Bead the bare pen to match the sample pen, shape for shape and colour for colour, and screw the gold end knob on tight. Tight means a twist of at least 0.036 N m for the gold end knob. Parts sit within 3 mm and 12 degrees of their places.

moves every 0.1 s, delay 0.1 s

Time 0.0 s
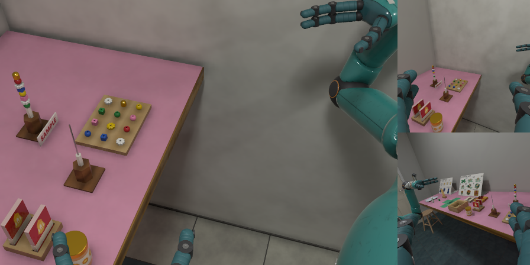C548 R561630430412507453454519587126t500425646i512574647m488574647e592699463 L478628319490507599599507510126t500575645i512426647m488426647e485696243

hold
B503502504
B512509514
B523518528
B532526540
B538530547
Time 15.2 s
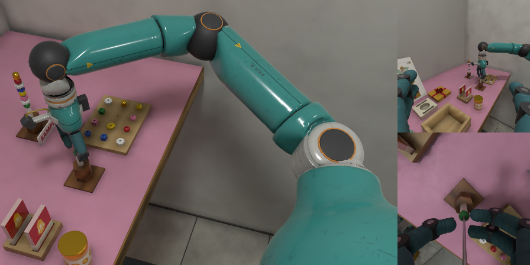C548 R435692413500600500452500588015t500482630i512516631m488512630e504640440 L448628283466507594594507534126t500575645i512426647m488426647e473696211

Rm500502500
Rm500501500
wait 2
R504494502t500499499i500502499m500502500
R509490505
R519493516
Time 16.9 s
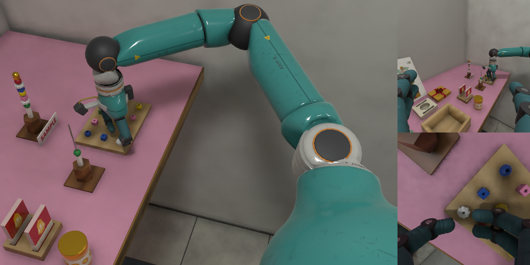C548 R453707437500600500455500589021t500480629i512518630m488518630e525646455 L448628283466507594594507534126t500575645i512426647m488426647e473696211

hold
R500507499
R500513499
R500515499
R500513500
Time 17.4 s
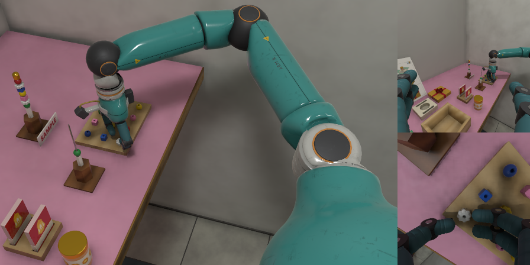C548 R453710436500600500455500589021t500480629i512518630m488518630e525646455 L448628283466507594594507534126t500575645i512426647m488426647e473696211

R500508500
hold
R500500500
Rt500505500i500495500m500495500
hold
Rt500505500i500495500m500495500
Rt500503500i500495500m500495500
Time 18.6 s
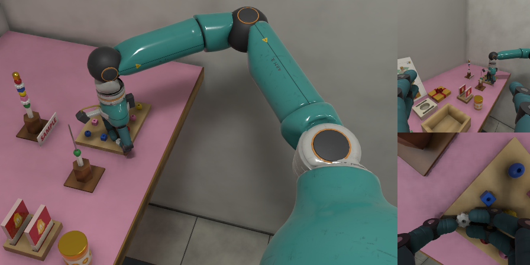C548 R453713437500600500455500589012t500483629i512514630m488510631e525647455 L448628283466507594594507534126t500575645i512426647m488426647e473696211

hold
hold
Ri500497498
R500498500
R500494500t500503499i500496498
R500487500
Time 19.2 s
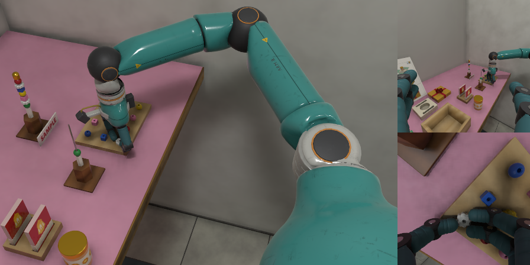C548 R453713436500600500455500589011t500484629i512514631m488510630e525647455 L448628283466507594594507534126t500575645i512426647m488426647e473696211

R500479499
R497469496
R492460490
R487455484
R485454480e479482484
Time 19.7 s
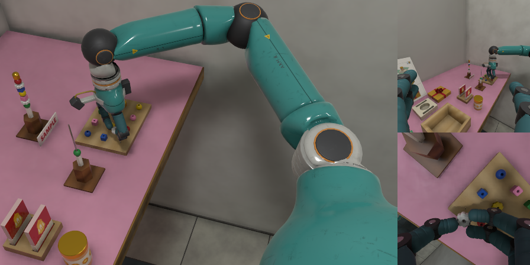C548 R452701435500600500455500589011t500484630i512514631m488510630e523643453 L448628283466507594594507534126t500575645i512426647m488426647e473696211

R484454479e477480481
R484454478
R483458477
R481466475
R482476476
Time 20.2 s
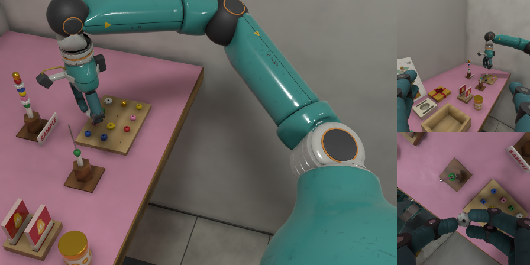C548 R443674423500600500455500589011t500484630i512514631m488510630e512634443 L448628283466507594594507534126t500575645i512426647m488426647e473696211

R485487481
R491495488
R496499495
R499500499
hold
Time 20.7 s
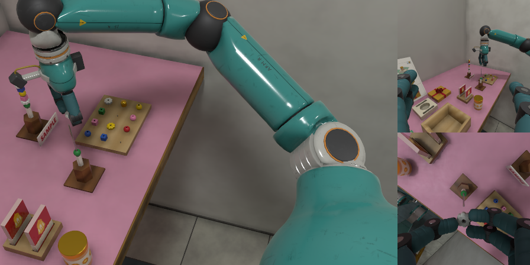C548 R436667415500600500455500589011t500484630i512514631m488510630e504631435 L448628283466507594594507534126t500575645i512426647m488426647e473696211

hold
R499502500
R498503499
R498504499
R498505499
R498505499
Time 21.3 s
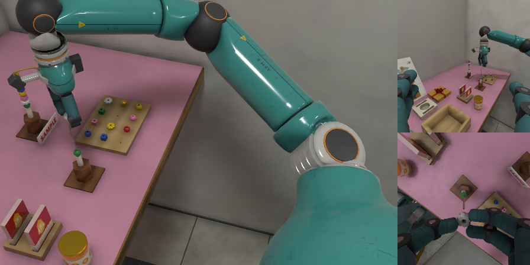C548 R436668414500600500455500589011t500484630i512514631m488510630e503632435 L448628283466507594594507534126t500575645i512426647m488426647e473696211

R497505498
R497505498
R498505499
R499505499
R499505499
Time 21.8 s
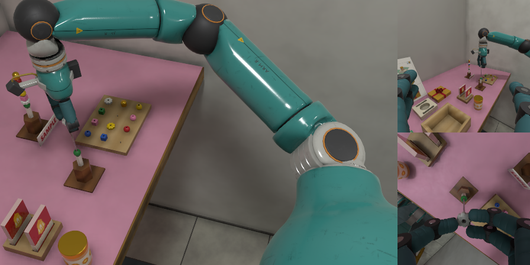C548 R434671413500600500455500589011t500484630i512514631m488510630e502633435 L448628283466507594594507534126t500575645i512426647m488426647e473696211

R499505500
R500506500
R500505500
hold
hold
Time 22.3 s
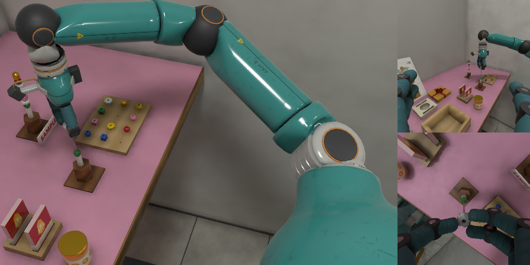C548 R434674413500600500455500589011t500484630i512514631m488510630e502634435 L448628283466507594594507534126t500575645i512426647m488426647e473696211

R500500500
hold
hold
R500506500
R500513500
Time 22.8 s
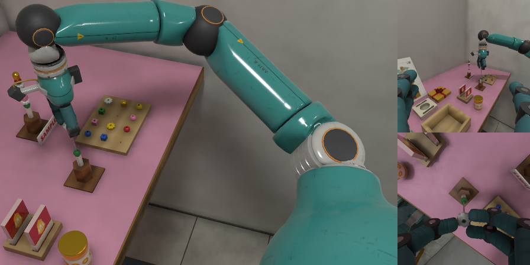C548 R434674413500600500455500589011t500484630i512514631m488510630e502634435 L448628283466507594594507534126t500575645i512426647m488426647e473696211

R500523500
R500529500e502508506
R499530500
R499526500
R499519500
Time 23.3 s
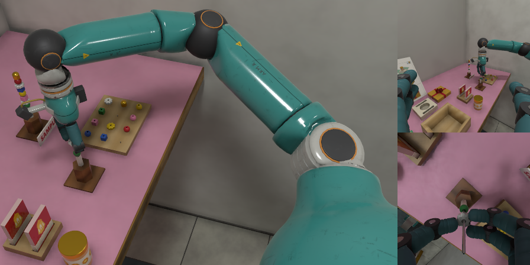C548 R434686413500600500455500589011t500484630i512514631m488510630e503638438 L448628283466507594594507534126t500575645i512426647m488426647e473696211

R499511500t500502499
R499505500t500501499i500499499
Rt500499500i500501500m500501500
Rt500498500i500503500m500503500
Rt500496500i500504500m500504500
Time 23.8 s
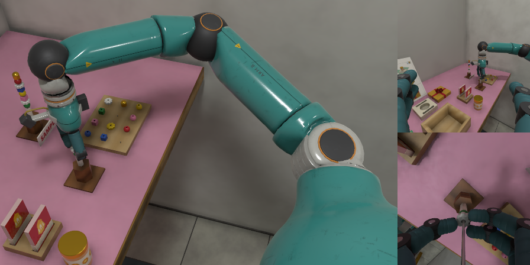C548 R434692413500600500455500589011t500484630i512514631m488510630e503640439 L448628283466507594594507534126t500575645i512426647m488426647e473696211

Rm500505500
Rt500499500m500505500
Rm500504500
hold
hold
hold
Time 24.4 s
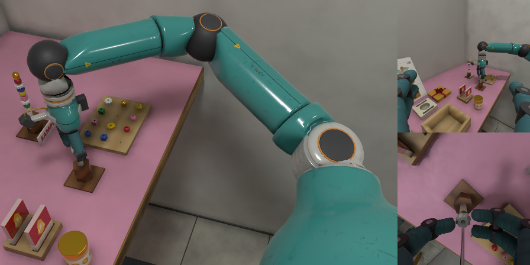C548 R434692413500600500455500589020t500481630i512518631m488517630e503641439 L448628283466507594594507534126t500575645i512426647m488426647e473696211

R504494501
R509490505
R519492516
R524498527500499500500
R514504539500496500500
R499510547500493499500t500501500i500499500m500499500
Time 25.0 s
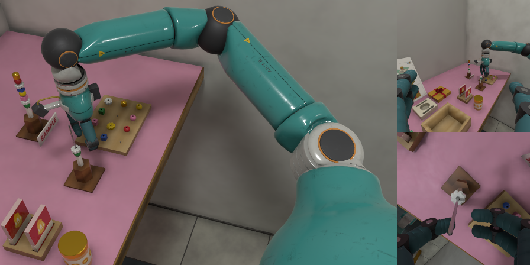C548 R441689420500600500454500589020t500481630i512518631m488518630e510640445 L448628283466507594594507534126t500575645i512426647m488426647e473696211

R490519549499493499500
R489526546500493500500e499511503
R490529540500494500500e497511501
R491528533500495500500
R493523525500496501500
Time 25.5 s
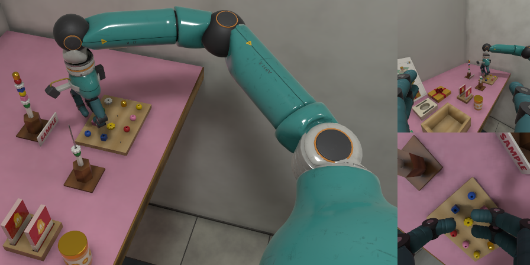C548 R438699444501600500444500583018t500482630i512517631m488517630e512645448 L448628283466507594594507534126t500575645i512426647m488426647e473696211

R496516517500497501500
R498508508
hold
hold
hold
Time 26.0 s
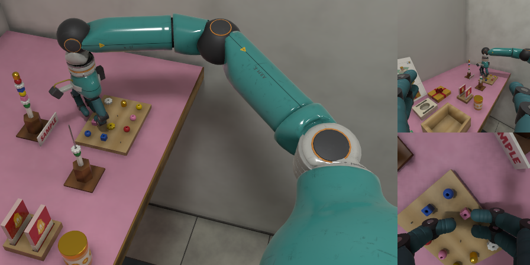C548 R437707452500600500440500580018t500482630i512517631m488517630e510649448 L448628283466507594594507534126t500575645i512426647m488426647e473696211

hold
hold
R500506501
R500512502
R500515501
R500514500
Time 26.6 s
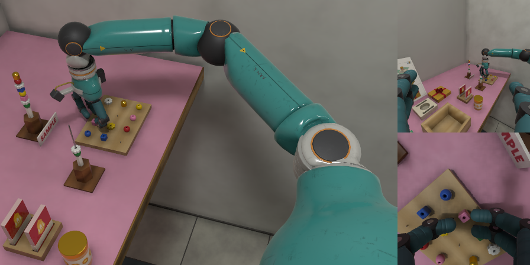C548 R437710453500600500440500580018t500482630i512517631m488517630e510650448 L448628283466507594594507534126t500575645i512426647m488426647e473696211

R500508500
hold
hold
Rt500505500i500495500m500495500
hold
Ri500495500m500495500
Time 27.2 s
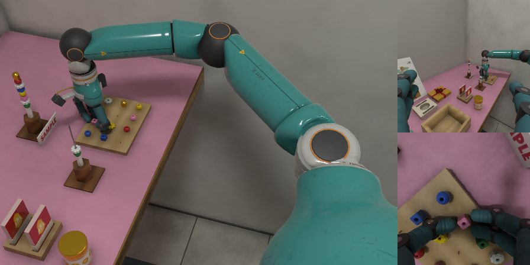C548 R437713453500600500440500580018t500482630i512517631m488516630e510652448 L448628283466507594594507534126t500575645i512426647m488426647e473696211

Rt500504500i500495500m500495500
Ri500495500m500495500
Rt500498499i500500499m500495500
Ri500500499m500495500
Rt500502499i500498499m500500499
